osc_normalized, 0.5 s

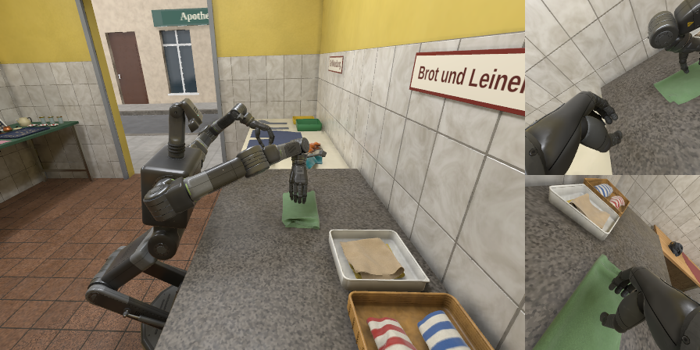R 563 -2 58, 0 0 -100, -13 -99 0, 46, tips 15 17 124, 21 77 125, 4 78 125, -12 77 122, -28 80 109. L 427 343 193, 19 -15 -97, -98 6 -21, 21, tips 15 -29 124, 21 -65 125, 4 -64 125, -13 -65 121, -28 -67 109. Base. Camera 378 -970 604, 2 91 -41, 100 -3 -3

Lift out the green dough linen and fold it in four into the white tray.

[0.003, -0.006, -0.018, 0.000, 0.000, 0.000, 0.05, 0.000, 0.000, 0.000, 0.000, 0.000, 0.000, 0.000, 0.000, 0.000, 0.000, 0.000, 0.000, 0.000, 0.000, 0.000, 0.001, -0.007, 0.004, 0.000, 0.000, 0.000, 0.56, 0.000, 0.000, 0.000, 0.000, 0.000, 0.000, 0.000, 0.000, 0.000, 0.000, 0.000, 0.000, 0.000, 0.000, 0.000, 0.000, 0.000, 0.000]
